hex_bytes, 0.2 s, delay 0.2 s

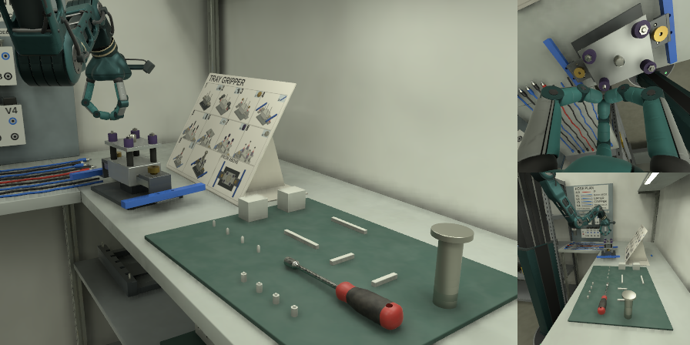R -341 183 1167, 0 100 0, -26 0 -97, 5, tips 0 -12 136, 9 5 136, -9 5 136. Base. Camera 361, 0 26 97, 100 0 0

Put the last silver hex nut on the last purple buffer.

7F380687F800800800FDF800800800800800800800800800800800800
